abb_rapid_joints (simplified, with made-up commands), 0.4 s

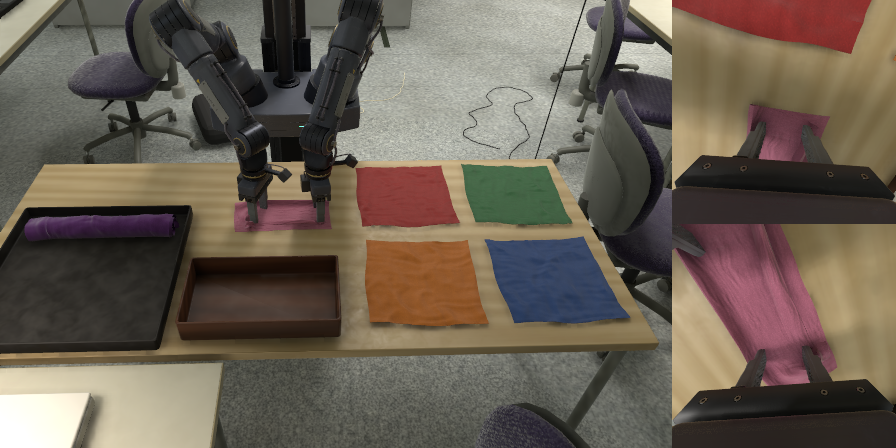R joints -7 59 11 90 -44 45 -21, 502 -64 14, 1 0 -100, 94 -35 1, 51. L joints -14 56 -5 92 -26 38 -49, 503 96 15, 1 0 -100, 99 13 1, 51. Torso joints 472. Base. Camera 1567 88 927, -74 4 -67, 4 100 1
T_ROB_R: MoveAbsJ [-7.2,59.1,10.9,89.9,-43.8,44.7,-21.4], v10, fine, tool0;
T_ROB_R: g_MoveTo 51.1;
T_ROB_L: MoveAbsJ [-14.3,56.4,-5.0,92.0,-26.2,37.8,-49.3], v10, fine, tool0;
T_ROB_L: g_MoveTo 50.6;
Set_torso [471.9];
Set_base [0.0,0.0,0.0];

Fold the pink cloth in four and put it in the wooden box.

T_ROB_R: MoveAbsJ [-7.9,59.0,9.7,89.8,-45.2,43.4,-20.6], v30, fine, tool0;
T_ROB_R: g_MoveTo 64.3;
T_ROB_L: MoveAbsJ [-14.7,56.3,-5.7,91.8,-27.0,36.1,-48.8], v30, fine, tool0;
T_ROB_L: g_MoveTo 63.9;
Set_base [-0.1,-0.1,0.0];
